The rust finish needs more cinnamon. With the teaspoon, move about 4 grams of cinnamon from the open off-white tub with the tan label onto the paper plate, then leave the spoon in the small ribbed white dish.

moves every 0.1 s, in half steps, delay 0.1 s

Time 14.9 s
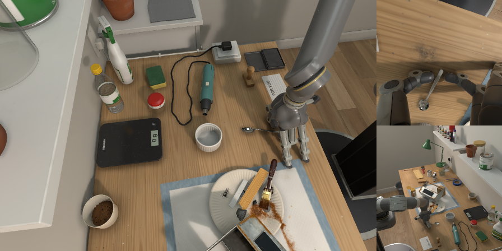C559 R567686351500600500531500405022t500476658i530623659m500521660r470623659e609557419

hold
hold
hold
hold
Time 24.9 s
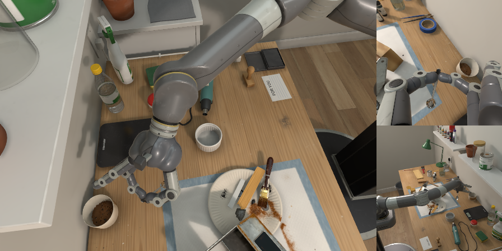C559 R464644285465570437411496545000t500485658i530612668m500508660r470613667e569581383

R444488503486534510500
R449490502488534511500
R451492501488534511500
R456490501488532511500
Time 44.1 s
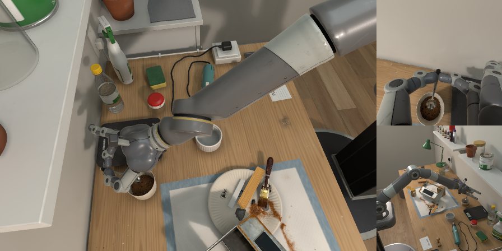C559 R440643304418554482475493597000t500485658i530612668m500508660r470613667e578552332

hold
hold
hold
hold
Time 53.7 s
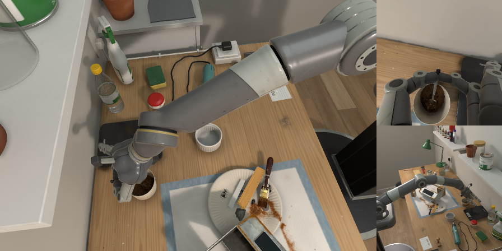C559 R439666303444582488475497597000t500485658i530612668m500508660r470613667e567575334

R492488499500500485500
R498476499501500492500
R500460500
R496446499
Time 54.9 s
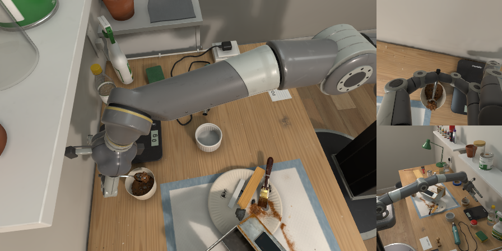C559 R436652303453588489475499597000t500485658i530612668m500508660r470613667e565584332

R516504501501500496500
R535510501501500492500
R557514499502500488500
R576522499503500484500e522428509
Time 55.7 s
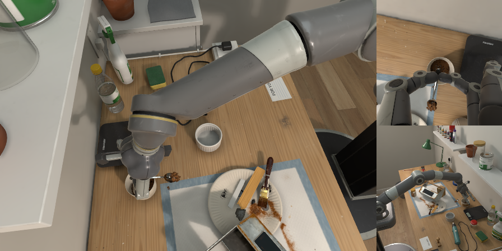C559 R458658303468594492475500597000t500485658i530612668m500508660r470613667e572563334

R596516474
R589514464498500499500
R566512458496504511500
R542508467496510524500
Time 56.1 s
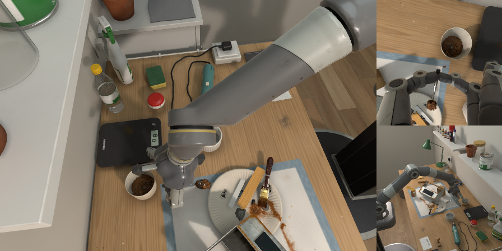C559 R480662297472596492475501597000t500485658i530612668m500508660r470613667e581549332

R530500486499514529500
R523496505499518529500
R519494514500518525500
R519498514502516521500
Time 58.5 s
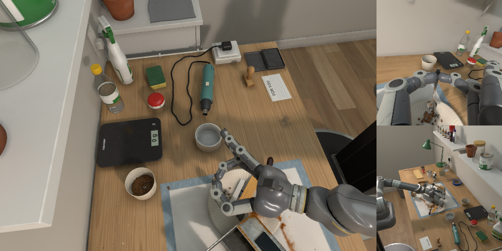C559 R509647299409524533531488594000t500485658i530612668m500508660r470613667e665606253

R493486529490500478500
R491486529490500478500
R490486530488500477500
R493488529490500478500
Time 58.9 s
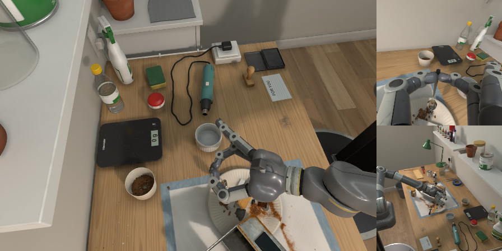C559 R507645305414540531529489595000t500485658i530612668m500508660r470613667e654577257

R496490524491500482500
R498492514494500487500
hold
hold
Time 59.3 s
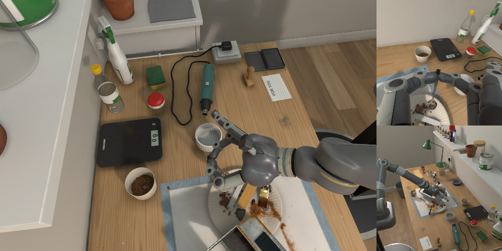C559 R506643310420552528528492596000t500485658i530612668m500508660r470613667e644556267

hold
hold
R499500502
hold
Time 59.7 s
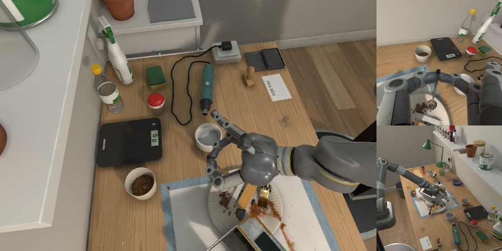C559 R506643310420553528528492596000t500485658i530612668m500508660r470613667e643555268

hold
hold
hold
hold
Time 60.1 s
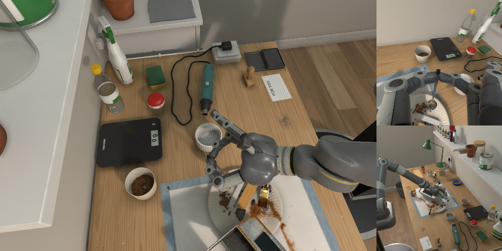C559 R506643310420553528528492596000t500485658i530612668m500508660r470613667e643555268

hold
hold
hold
hold
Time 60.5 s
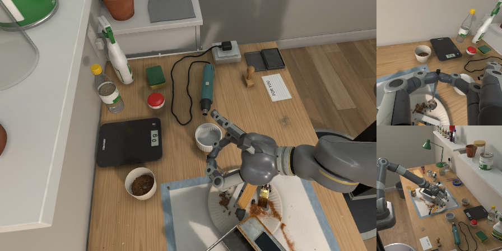C559 R506643310420553528528492596000t500485658i530612668m500508660r470613667e643555268

hold
hold
hold
hold
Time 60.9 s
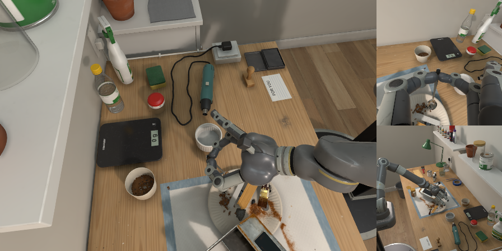C559 R506643310420553528528492596000t500485658i530612668m500508660r470613667e643555268

hold
hold
hold
hold
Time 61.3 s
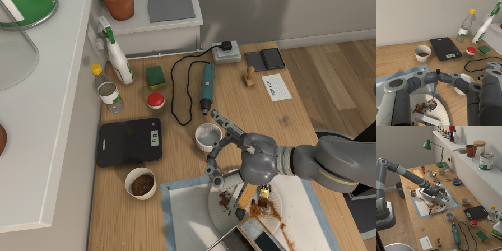C559 R506643310420553528528492596000t500485658i530612668m500508660r470613667e643555268

hold
hold
hold
hold
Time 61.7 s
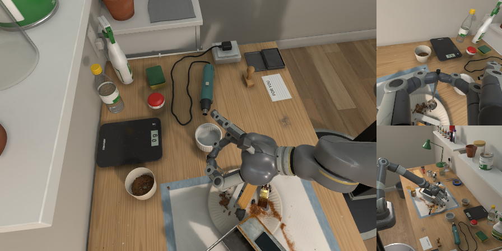C559 R506643310420553528528492596000t500485658i530612668m500508660r470613667e643555268

hold
hold
hold
hold
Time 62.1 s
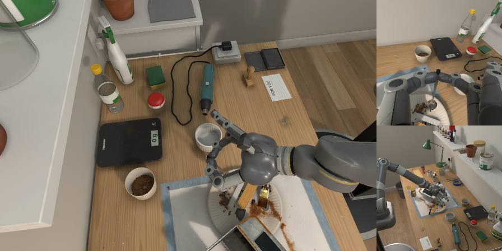C559 R506643310420553528528492596000t500485658i530612668m500508660r470613667e643555268

hold
hold
hold
hold
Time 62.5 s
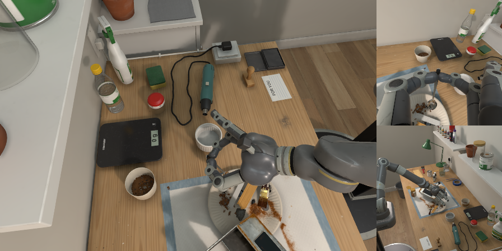C559 R506643310420553528528492596000t500485658i530612668m500508660r470613667e643555268

R497500501
R483500501499496497500
R466500502496492494500
R447500502495488490500
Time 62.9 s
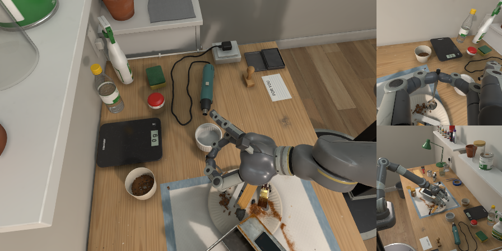C559 R505643310420553527527492596000t500485658i530612668m500508660r470613667e641554269

R432500501493486489500
R429498500493484489500
R431496499493484489500
R432496497493484489500
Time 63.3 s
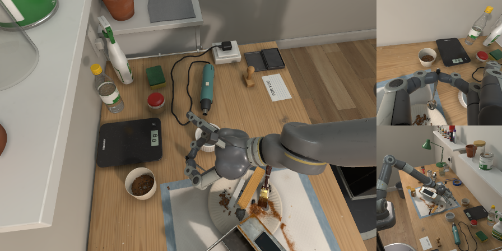C559 R491643310422560518517494598000t500485658i530612668m500508660r470613667e624544283

R428498496496482492500
R425498493497482495500
R421498490497482495500
R417498490499480497500
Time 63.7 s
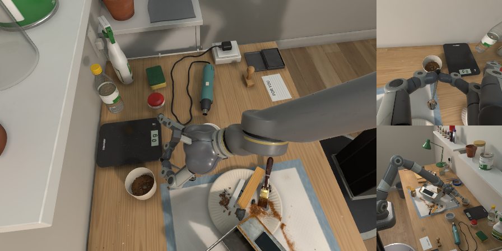C559 R475643308424565507505496600000t500485658i530612668m500508660r470613667e607539301

R413496491500478500500
R409492488501478504500
R409488488501478509500
R420488489500478513500
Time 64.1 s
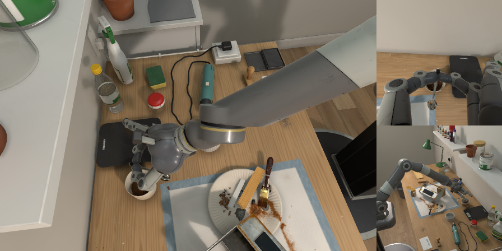C559 R456642306424565496491495599000t500485658i530612668m500508660r470613667e591543317

R435486492500482515500
R454488494500486515500
R471494493499490510500
R487498496
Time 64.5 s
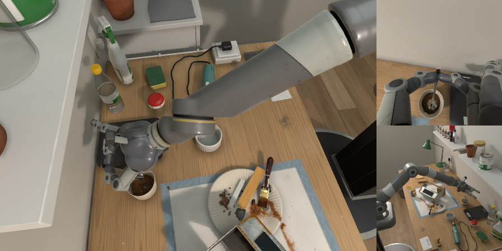C559 R441639304419558487479492597000t500485658i530612668m500508660r470613667e581550327

R496500499
hold
hold
hold
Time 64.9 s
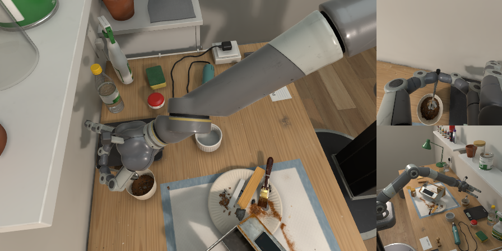C559 R439639304418556485477492597000t500485658i530612668m500508660r470613667e580551329

hold
hold
hold
hold
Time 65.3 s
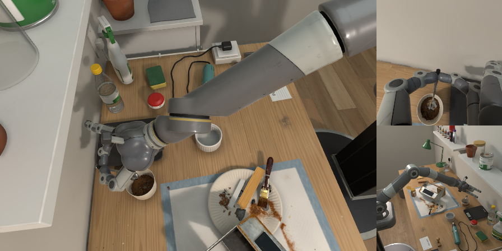C559 R439639303418556485477492597000t500485658i530612668m500508660r470613667e580551329

hold
hold
hold
hold
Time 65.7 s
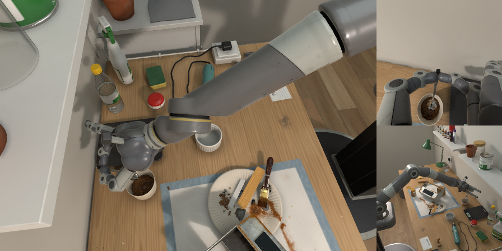C559 R439639303418556485477492597000t500485658i530612668m500508660r470613667e580551329

hold
hold
hold
hold
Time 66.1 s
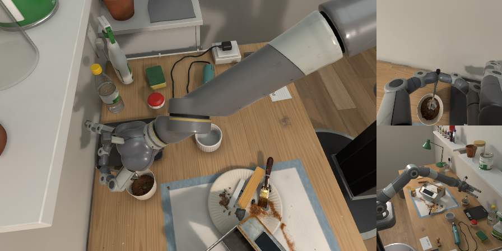C559 R439639303418556485477492597000t500485658i530612668m500508660r470613667e580551329

hold
hold
hold
hold
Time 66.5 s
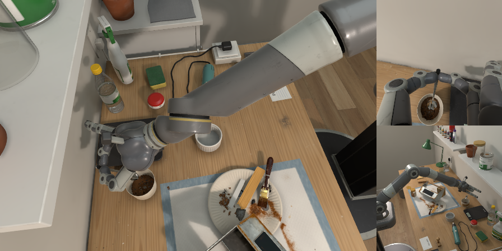C559 R439639303418556485477492597000t500485658i530612668m500508660r470613667e580551329

hold
hold
hold
hold
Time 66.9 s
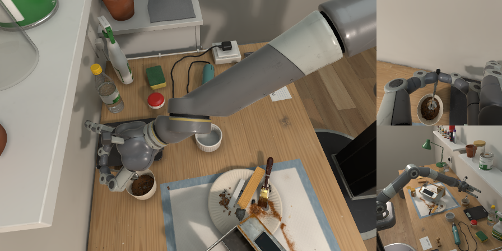C559 R439639303418556485477492597000t500485658i530612668m500508660r470613667e580551329

hold
hold
hold
hold
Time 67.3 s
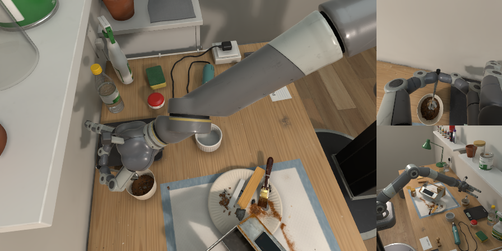C559 R439639303418556485477492597000t500485658i530612668m500508660r470613667e580551329

hold
hold
hold
hold
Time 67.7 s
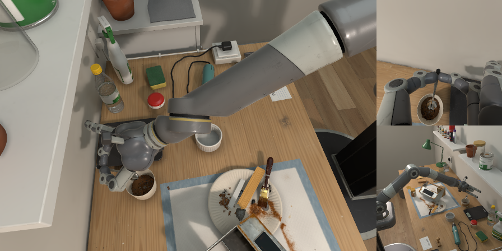C559 R439639303418556485477492597000t500485658i530612668m500508660r470613667e580551329

hold
hold
hold
hold
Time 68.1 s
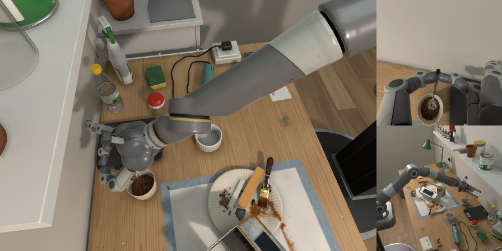C559 R439639303418556485477492597000t500485658i530612668m500508660r470613667e580551329

hold
hold
R499512504498498506500
R499526508496498513500
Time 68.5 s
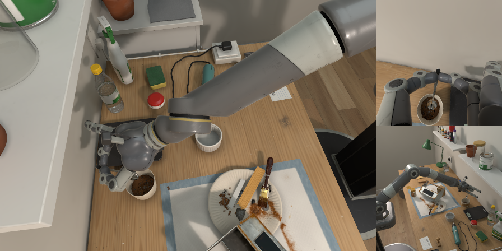C559 R439639303418556485477492597000t500485658i530612668m500508660r470613667e580551329

R500544515492498518500
R498554518491498522500
R498560518494498519500
R498558512496498511500e476544488
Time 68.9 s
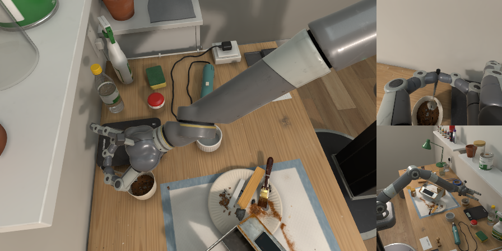C559 R438647306412544481476494597000t500485658i530612668m500508660r470613667e577556328

R498542506e485532489
R500528500500500500500e491520495
R501520498502502486500
R501520498502500473500
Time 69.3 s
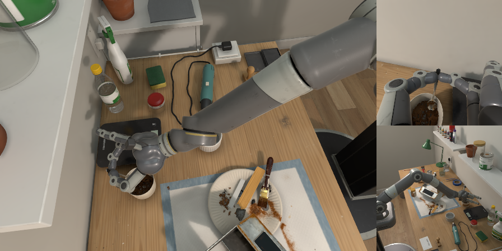C559 R438657307411540480475494597000t500485658i530612668m500508660r470613667e573563326

R501518498504500468500
R502518501505500466500
R501518496504500468500
R502518501503500470500
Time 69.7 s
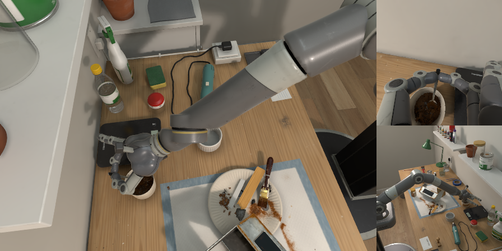C559 R438662307422559481475497597000t500485658i530612668m500507659r470613667e572563334

R504516501502500473500
R504508501502498482500
R506504500501498490500
R506502500
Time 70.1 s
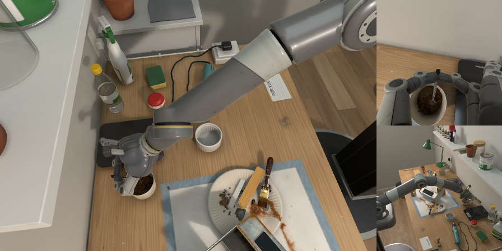C559 R439665307434573483475500597000t500485658i530612668m500507659r470613667e568568344

R503500499499500497500
R498500499500500494500
R492500499502500488500
R488500498501500484500
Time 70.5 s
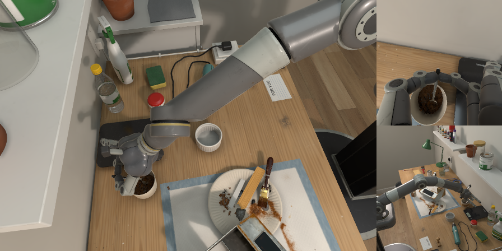C559 R440665307437576483475500597000t500485658i530612668m500507659r470613667e568569345

R486498498502500480500
R488498498504500476500
R490488497502500482500
R495476496501500490500
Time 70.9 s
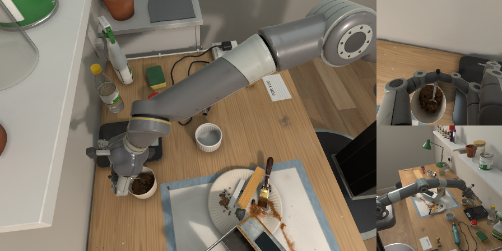C559 R437665307449585485475502597000t500485658i530612668m500507659r470613667e564580343

R498456493
R499444489
R498448487
R498464487
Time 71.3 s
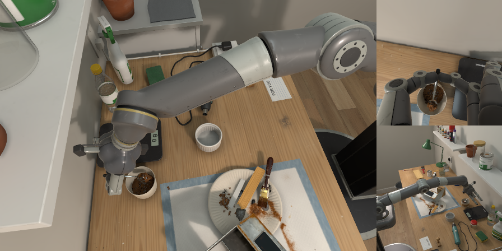C559 R436657305453587485475503597000t500485658i530612668m500507659r470613667e564582340

R499482491
hold
hold
hold
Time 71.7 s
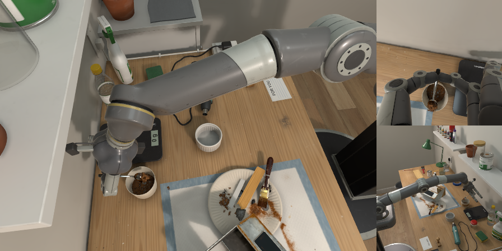C559 R436652303453587485475503597000t500485658i530612668m500507659r470613667e564582338

hold
hold
R516504501501500496500
R535510503502500492500e508462521
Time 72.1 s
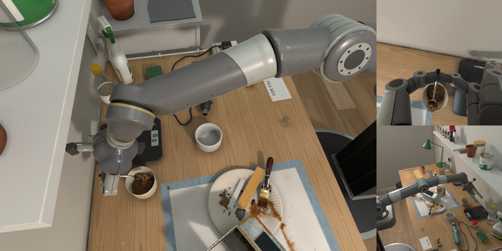C559 R436652303453587485475503597000t500485658i530612668m500507659r470613667e564582338

R556512508504500489500e515442526
R573518509505500485500
R585522508506500481500
R590524508507500479500
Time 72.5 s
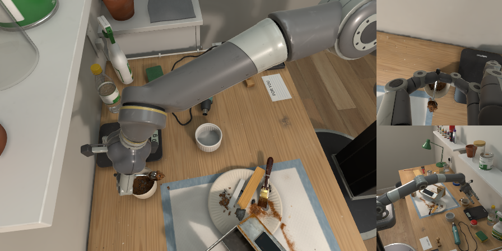C559 R448655304459591488475502597000t500485658i530612668m500507659r470613667e567570342

R594524509506500481500
R598522508505500483500
R599516505502500486500
R598512502e537440516
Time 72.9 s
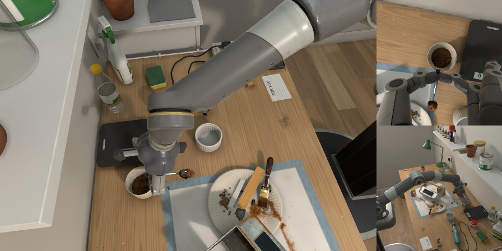C559 R468661306471595491476501597000t500485658i530612668m500507659r470613667e574557344

R592510494497502503500e545436517
R582510486492502512500e550436508
R559506494491506520500e549442491
R532500504494512525500e548450469
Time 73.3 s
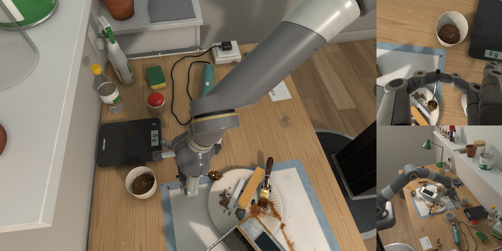C559 R488663305468594489477503597000t500485658i530612668m500507659r470613667e584542347

R521498507496514524500e542464455
R517498507500514519500
R513498511501512517500
R514500509501510515500
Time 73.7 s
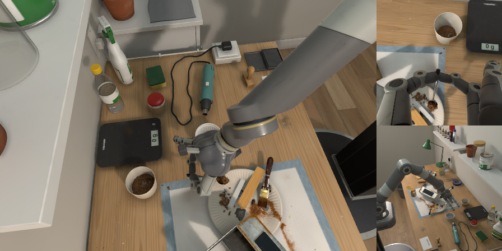C559 R494663306451587490485503599000t500485658i530612668m500507659r470613667e593534338

R512498508500510513500
R511498506500510513500
R513500506502510513500
R513498504504510514500
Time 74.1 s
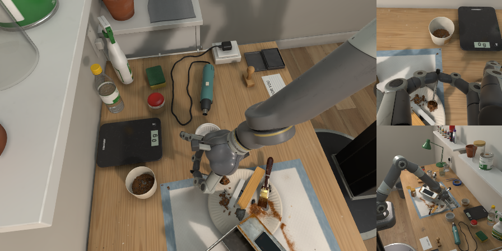C559 R496663308442581493492503600000t500485658i530612668m500507659r470613667e601532322

R513492504503510516500
R513490506503512516500
R515490507505512518500
R517490505506512521500e558544397
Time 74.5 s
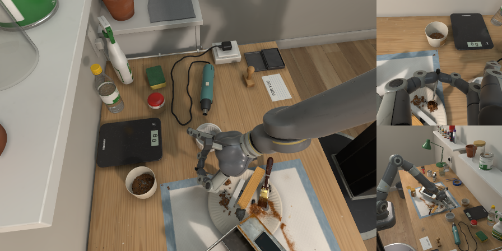C559 R499661310433574499500501600000t500485658i530612668m500507659r470613667e610535303

R522490503507514525500e566554393
R526490504508518528500e576572388
R530488503509518530500e591596380
R532486500511516531500e600614383
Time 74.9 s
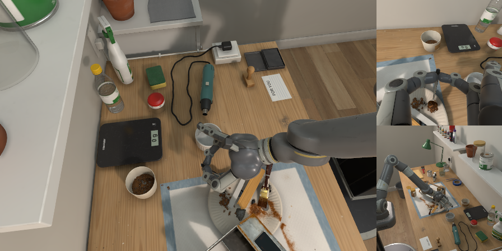C559 R504658311422562510511498599000t500485658i530612668m500507659r470613667e624546281

R530484497513516531500e604628397
R530488497513516531500e605638414
R531490495512514529500e601644434
R527490494512510527500e600648450
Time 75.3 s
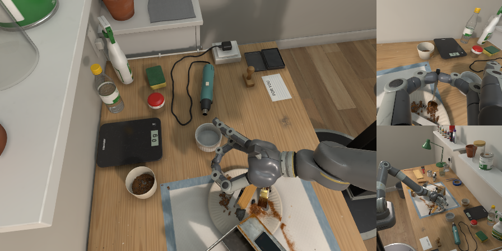C559 R510654311412541523523494597000t500485658i530612668m500507659r470613667e645569261

R525488493512506527500e594654467
R523486495512504523500e581636484
R515482507505502510500
R503482522498502493500
